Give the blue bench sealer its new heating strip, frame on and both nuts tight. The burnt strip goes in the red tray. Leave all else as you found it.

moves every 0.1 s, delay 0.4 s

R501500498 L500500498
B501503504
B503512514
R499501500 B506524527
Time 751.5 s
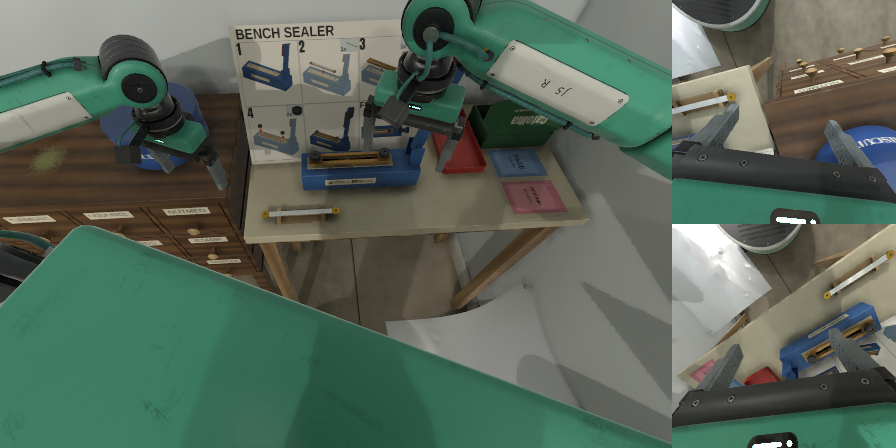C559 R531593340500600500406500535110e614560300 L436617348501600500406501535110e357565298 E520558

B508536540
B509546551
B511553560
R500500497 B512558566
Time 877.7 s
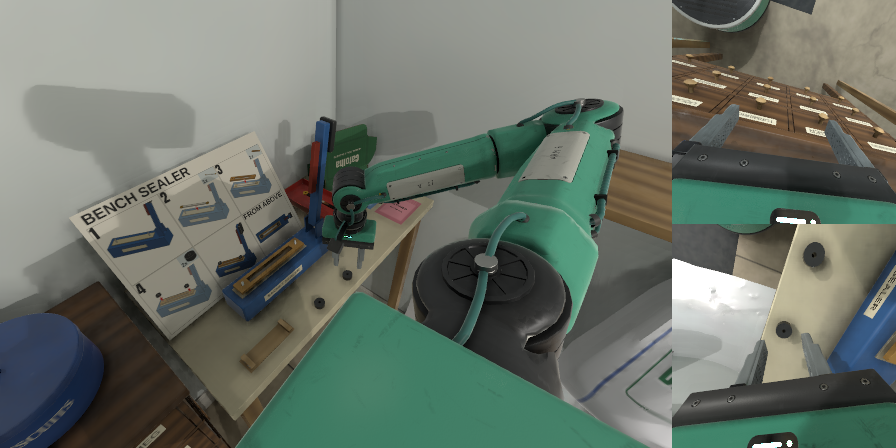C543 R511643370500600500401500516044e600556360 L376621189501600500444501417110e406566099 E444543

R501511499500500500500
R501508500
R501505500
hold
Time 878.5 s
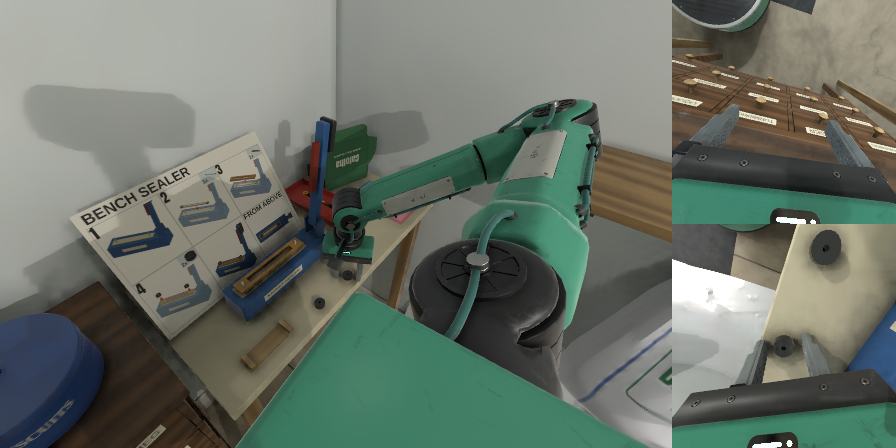C543 R511655370500600500401500516044e596557363 L376621189501600500444501417110e406566099 E444543

hold
hold
R500500499500500500494
hold
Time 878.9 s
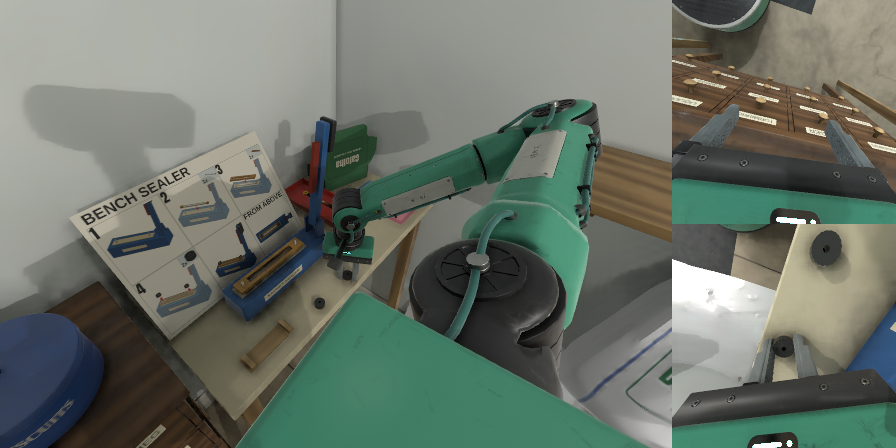C543 R511654370500600500401500516024e596557363 L376621189501600500444501417110e406566099 E444543

R501500500
hold
R501499500
R501492499
R501483499
R501472499500499500500
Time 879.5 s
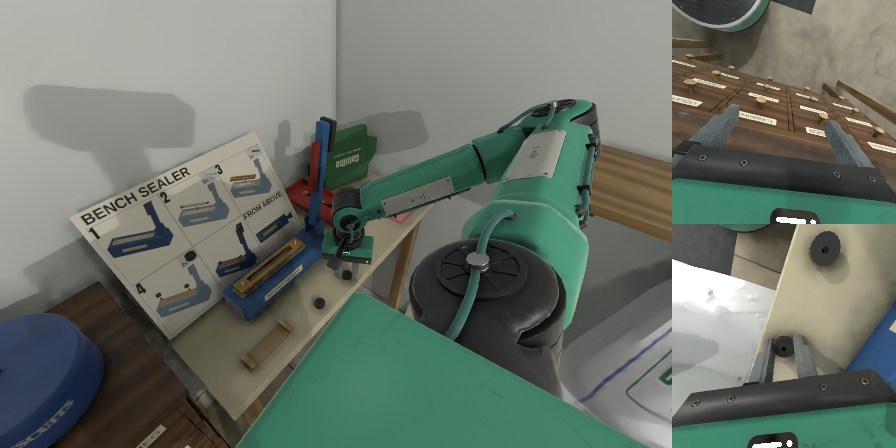C543 R511654370500600500401500516024e595557363 L376621189501600500444501417110e406566099 E444543

R500463499500498500500e507501496
R500456500500498500500e507502495
R498453500500497500500e503502498
R490455500500493500500e493503506
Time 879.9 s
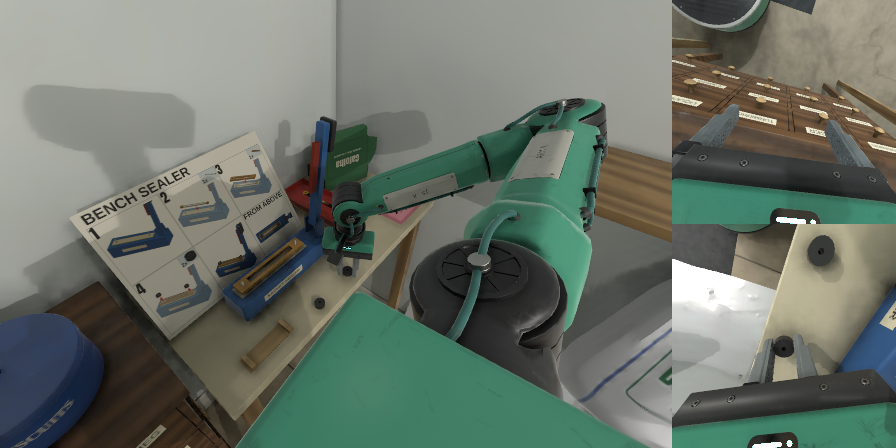C543 R511651370500600500401500516024e597557362 L376621189501600500444501417110e406566099 E444543

R481462500500488500500
R473477500499485500500
R468491500499483499500
R466499500500482500500
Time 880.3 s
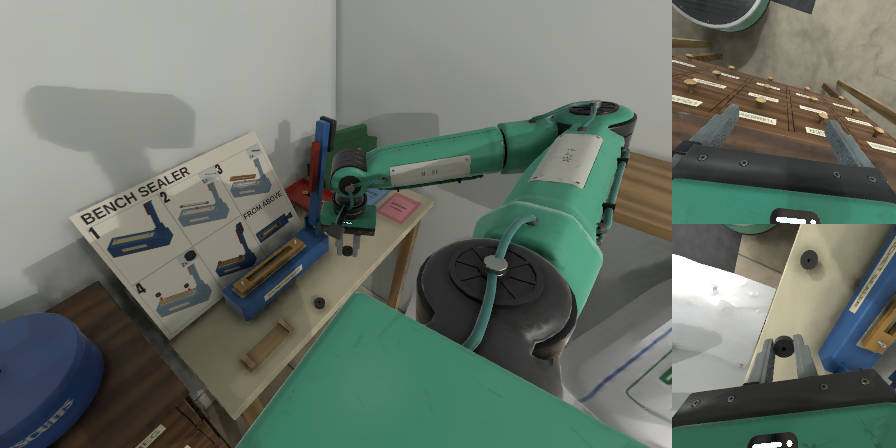C543 R510630370500600500401500511024e602556358 L376621189501600500444501417110e406566099 E444543

R465501501500483501500
R465500509500484501500 L502500497
R466500517500486500500
R473501524501491500500
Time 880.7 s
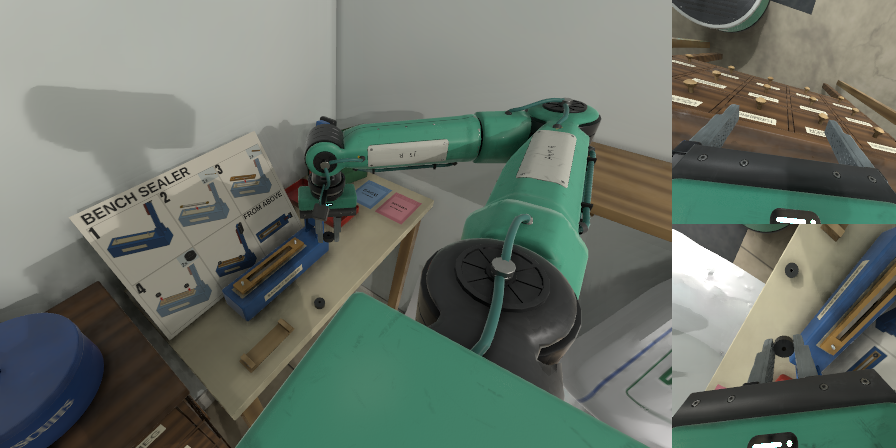C543 R498621370501600500401501488024e594557364 L376621189501600500444501417110e406566099 E444543

R482502525
R491505517500499501500e482499508
R497508508
R500506503501500500500
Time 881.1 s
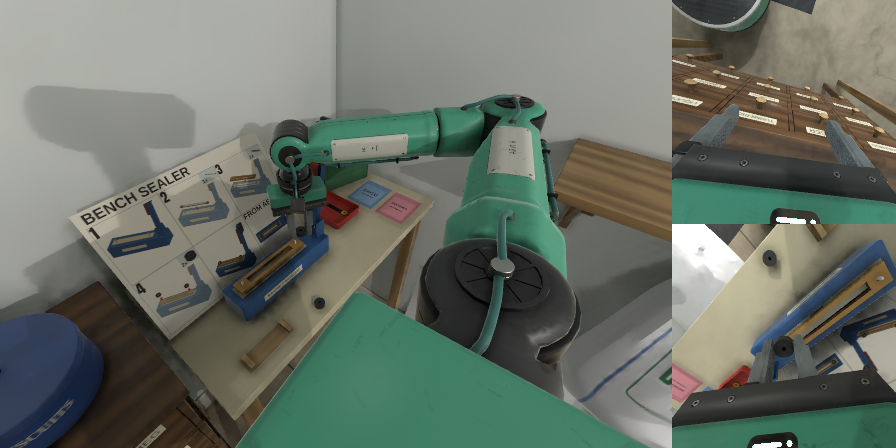C543 R483621375500600499406500466024e579559373 L376621189501600500444501417110e407566099 E444543

hold
hold
hold
R501507499
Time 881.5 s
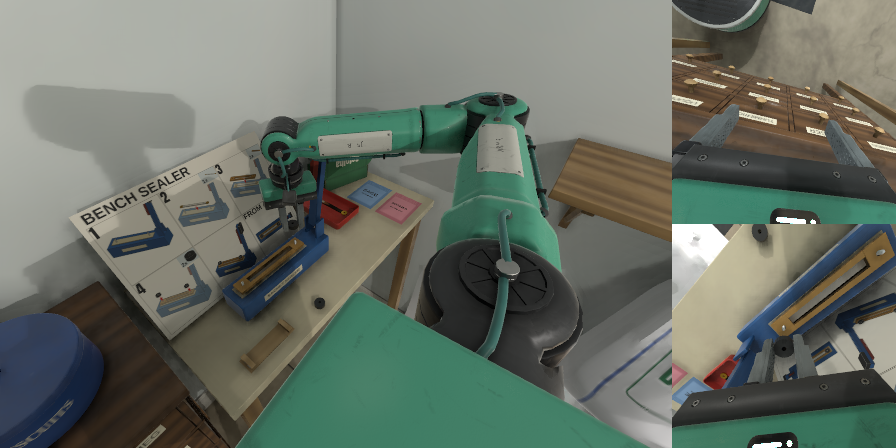C543 R479623382500600500407500464024e573559375 L376621189501600500444501417110e406566099 E444543

R501514499
R501517499
R501516499
R501513499
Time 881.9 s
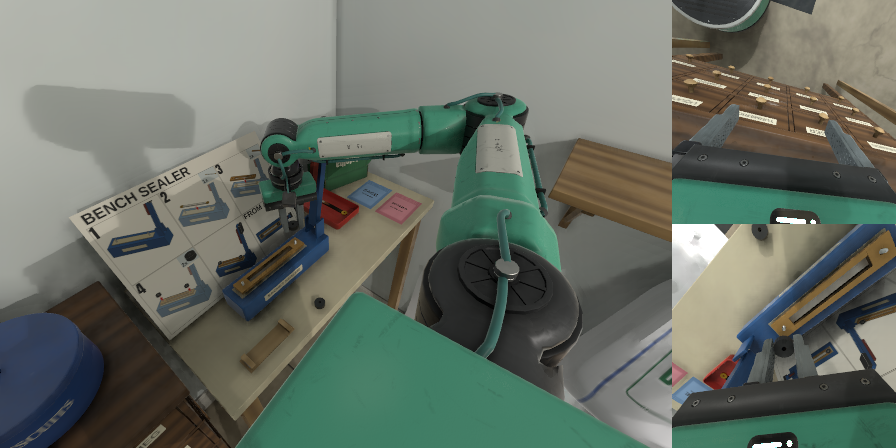C543 R479624382500600500407500464024e573559375 L376621189501600500444501417110e407566099 E444543

R501510499
R501506499
hold
hold
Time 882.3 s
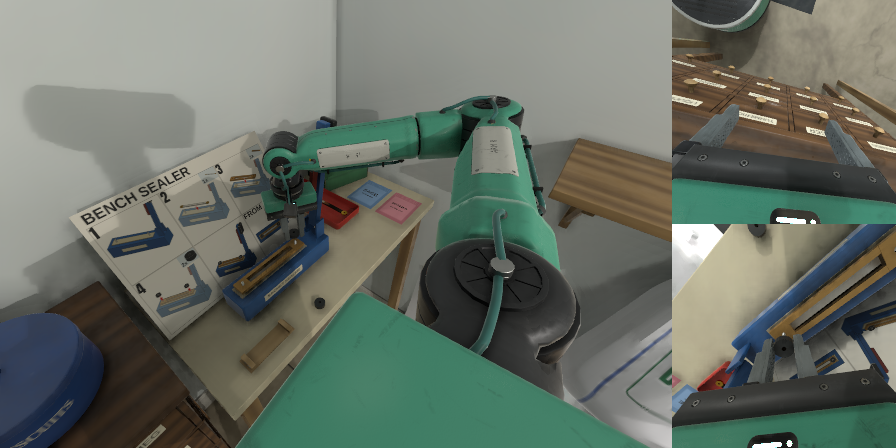C543 R479630382500600500407500464024e572560375 L376621189501600500444501417110e407566099 E444543

hold
R501501500
R501503500
R501505499
R501505499
R501505499
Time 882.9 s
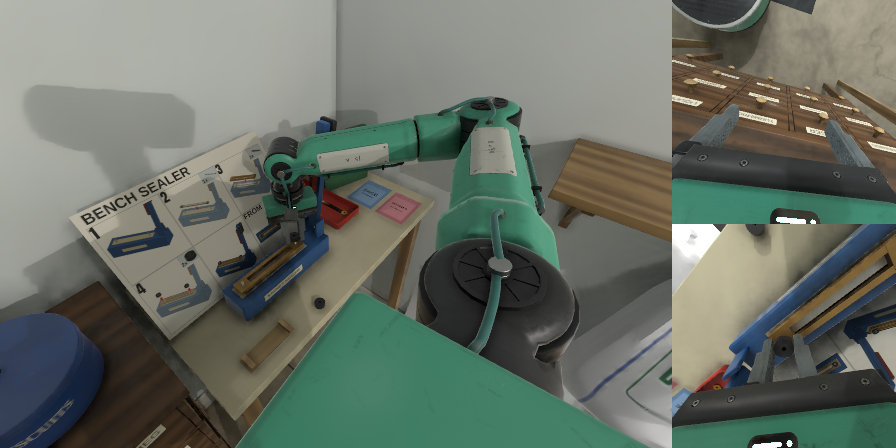C543 R479633382500600500407500464024e572561375 L376621189501600500444501417110e407566099 E444543

R501505499
R501504499
hold
hold
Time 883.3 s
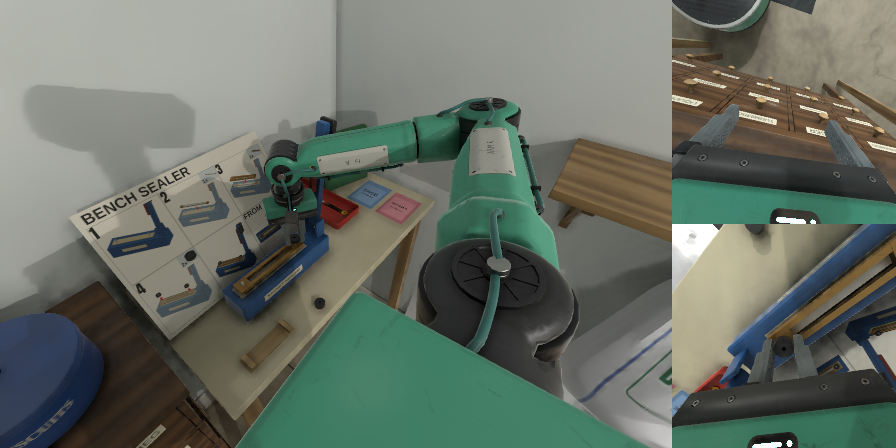C543 R479635382500600500407500464024e572561376 L376621189501600500444501417110e407566099 E444543

R501502499500511500500
R501502499500525500500
R501502499500540500500
R500502499500550500500
R500502499501555500500
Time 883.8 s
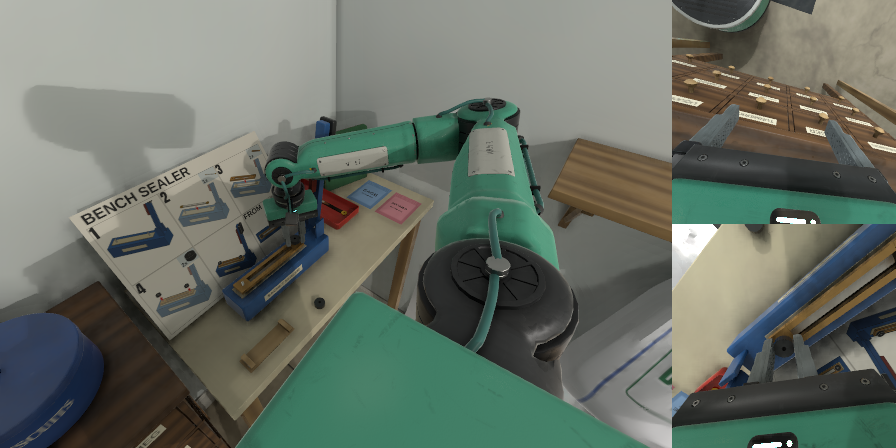C543 R479635382500600500407500464024e572562376 L376621189501600500444501417110e406566099 E444543

R500502499501557500500
R501502499501556500500e492500503
R501502499500556500500
R501502499500557500500
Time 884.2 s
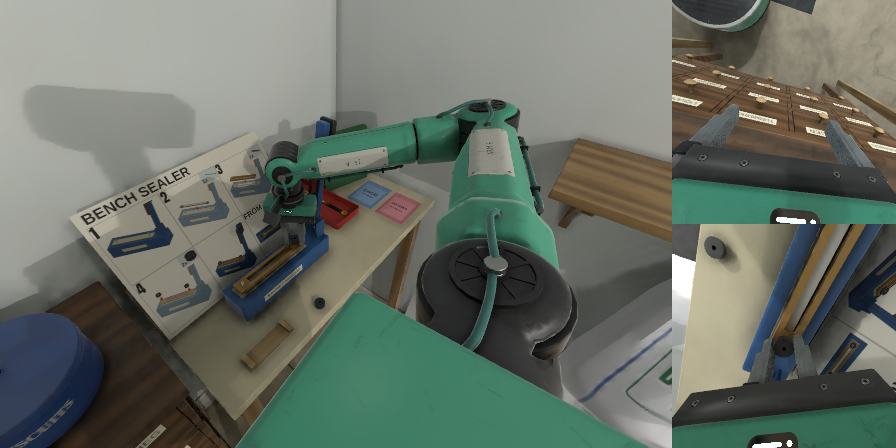C543 R479635382500600500402500517024e572562376 L376621189501600500444501417110e406566099 E444543

R500502499501554500500
R500502499501545500500
R500502499501531500510
R501502499500506500509
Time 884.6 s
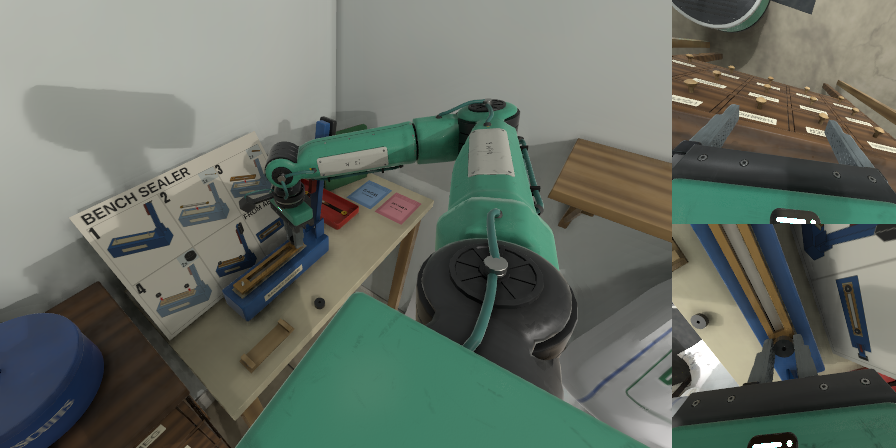C543 R479635382500600500447500585024e572562376 L376621189501600500444501417110e406566099 E444543

R501502499500482500500
R501500499500463501500
R501500499500451501500e492498503
R501500500500446500500
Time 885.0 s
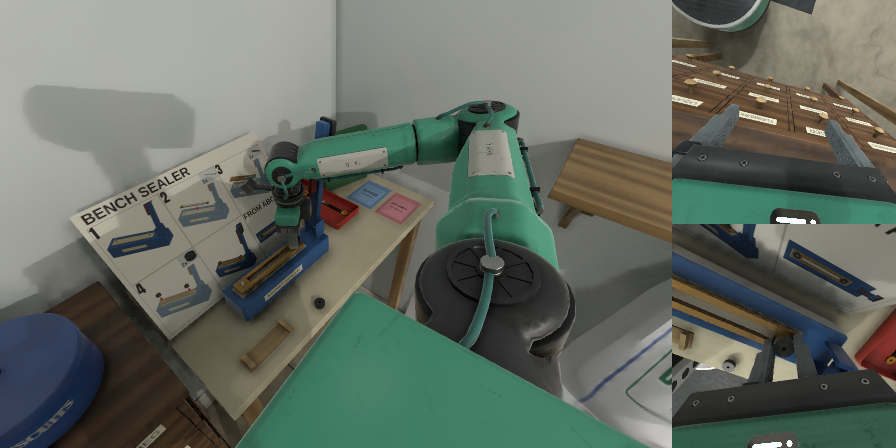C543 R479636382500600500509500600028e572563376 L376621189501600500444501417110e406566099 E444543

R500499500499444500500
R501500499499443500500
R501500499500444500500
R501501499500444500500
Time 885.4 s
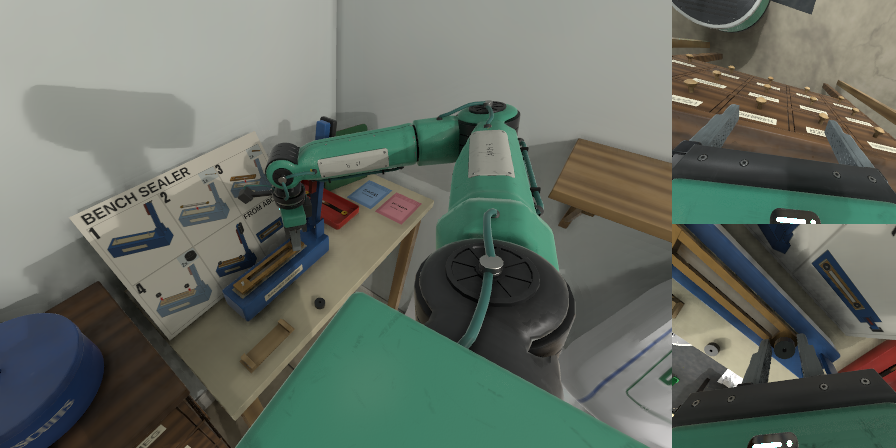C543 R479636382500600500463500593033e572562375 L376621189501600500444501417110e406566099 E444543

R501501499499446500500
R501500500499456500500
R501500500500470500486e493499503
R501500499500494500500
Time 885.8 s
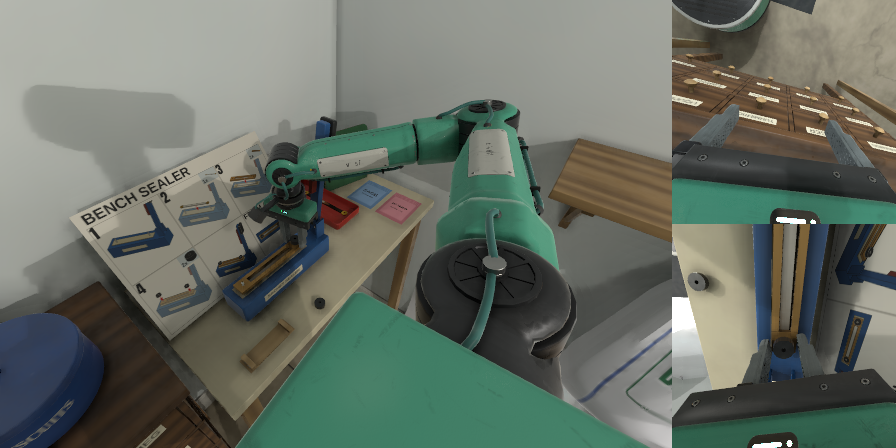C543 R479636382500600500406500534033e572562375 L376621189501600500444501417110e407566099 E444543

R501500499500519500500
R500500499500538500500
R501500499501550500500
R501500499501555500494
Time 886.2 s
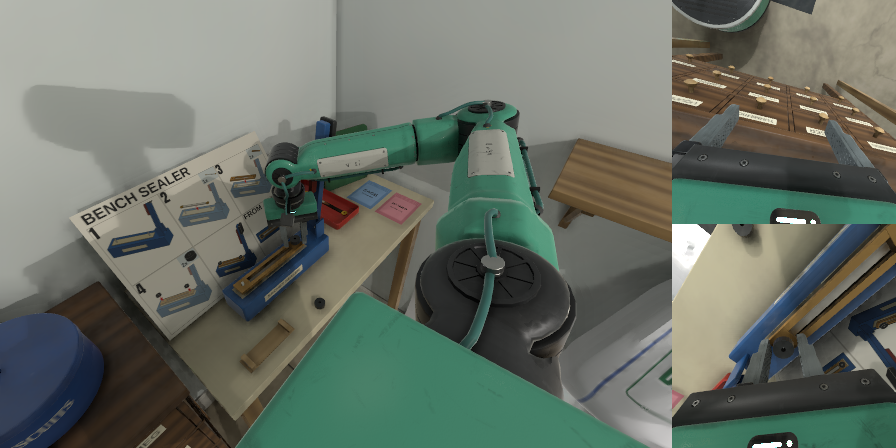C543 R479636382500600500405500470033e572562376 L376621189501600500444501417110e407566099 E444543

R501500499501556500500e492500503
R500500499501556500500
R500500499500556500500
R500500499500556500500
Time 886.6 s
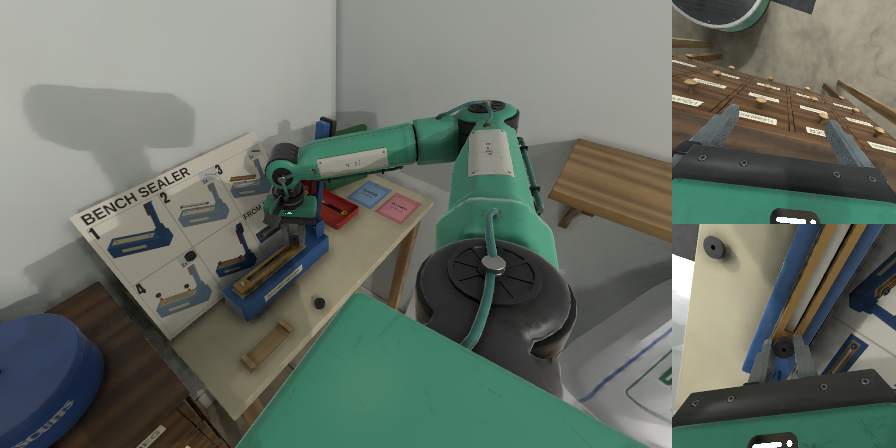C543 R479636382500600500402500518024e572562375 L376621189501600500444501417110e406566099 E444543

R501500499501554500500
R501500499501544500500
R501500499500530500510
R500500499500506500500
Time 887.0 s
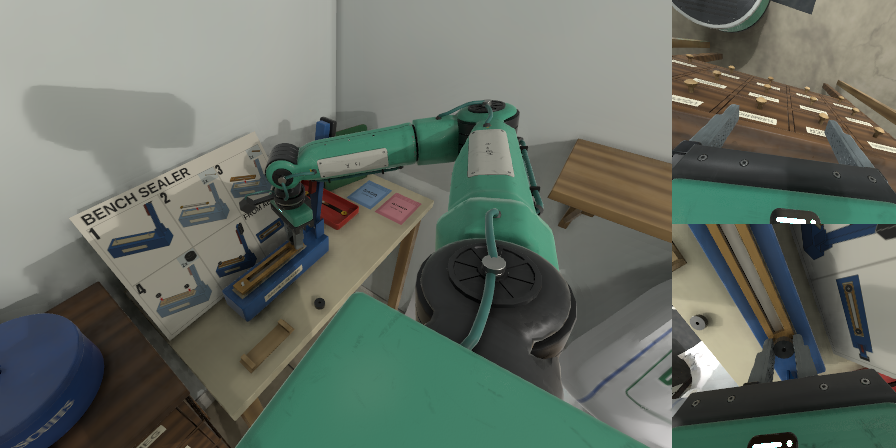C543 R479636382500600500448500585024e572562375 L376622189501600500444501417110e406566099 E444543

R500500500500482500500
R501500500500462500500e493499503
R501500499500450500500
R501500499500445500500
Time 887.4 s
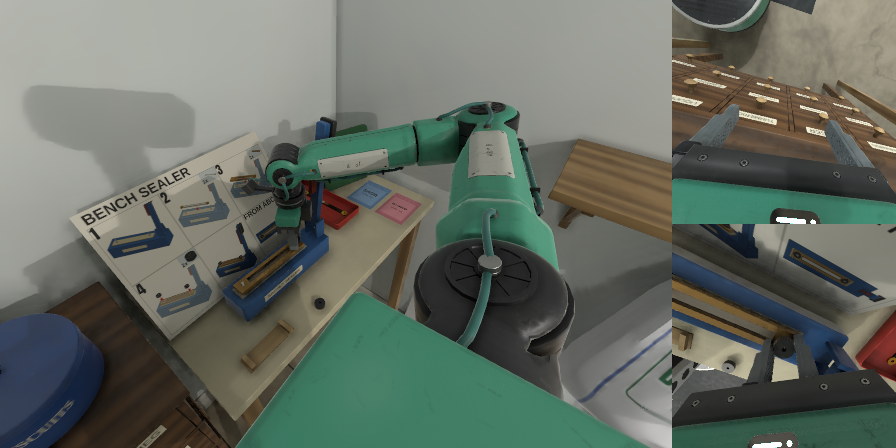C543 R479636382500600500509500600034e572563375 L376622189501600500444501417110e407566099 E444543

R501500499500444500500
R501500500499444500500
R501500500499444500500e493500503
R501500499499444501500
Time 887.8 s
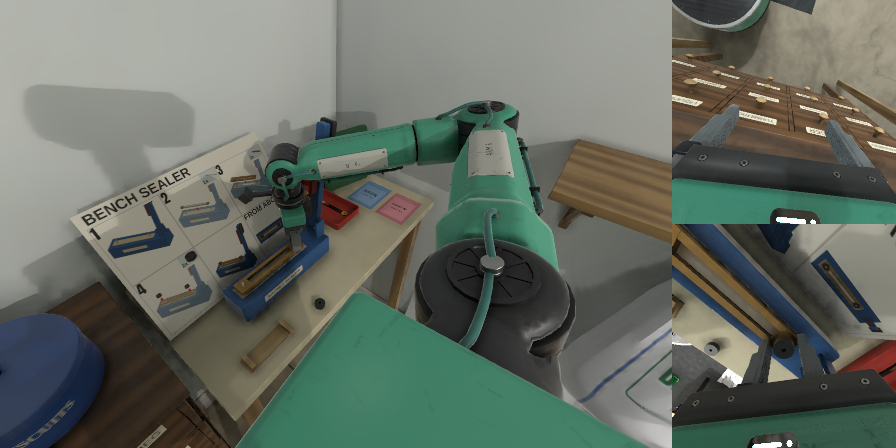C543 R479636382500600500462500593034e572563376 L376622189501600500444501417110e407566099 E444543

R501500499500446501500
R501501499500456500500
R501500500500470500485
R501500500500494500500
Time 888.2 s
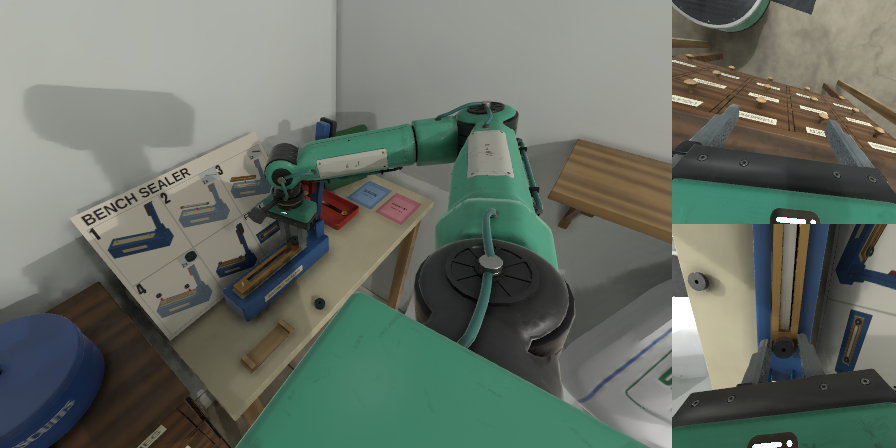C543 R479636382500600500406500534034e572563376 L376622189501600500444501417110e406566099 E444543

R500500499500518500500
R500500499500538500500e491498504
R500500499500550500494
R501500500501556500500
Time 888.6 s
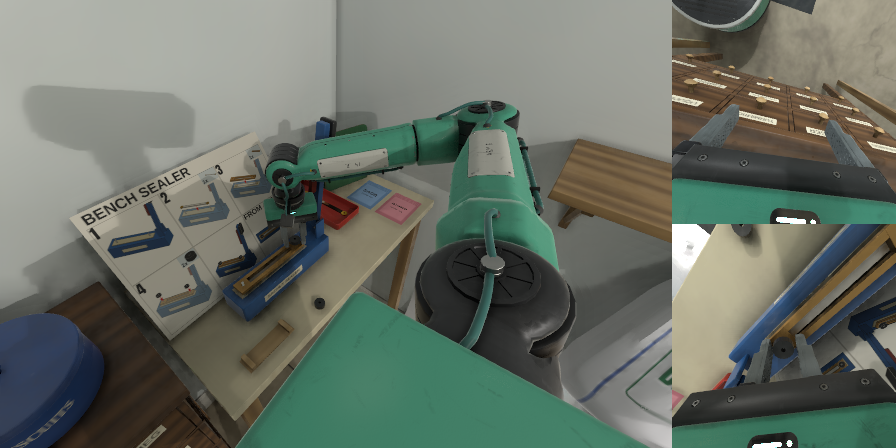C543 R479636382500600500405500470024e572563375 L376622189501600500444501417110e406566099 E444543

R501500500501557500500
R501500500501556500500
R501500499501556500500
R501500499501556500500
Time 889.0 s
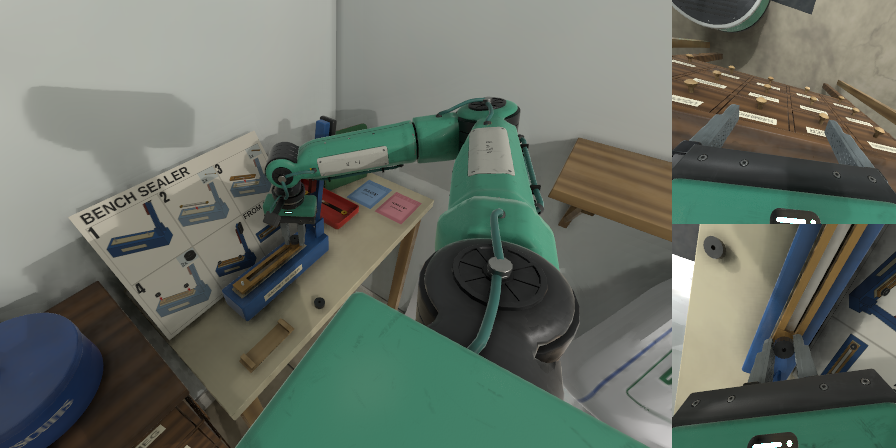C543 R479636382500600500402500517024e572561376 L376621189501600500444501417110e406566099 E444543

R501500499500554500500
R501500499500544500500
R501500499501532500500e491500503
R501500499501517500500
